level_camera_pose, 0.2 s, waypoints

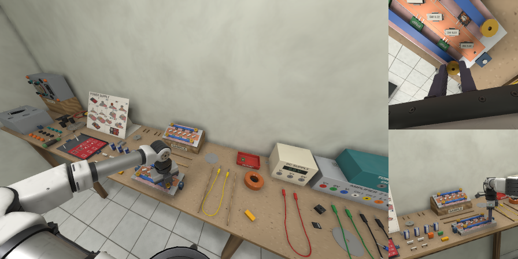R -127 574 344, 0 100 0, 85 0 52, 22. Base. Camera 639, 0 59 81, 100 0 0
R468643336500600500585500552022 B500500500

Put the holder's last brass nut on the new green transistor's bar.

R468645336501600500585500552000
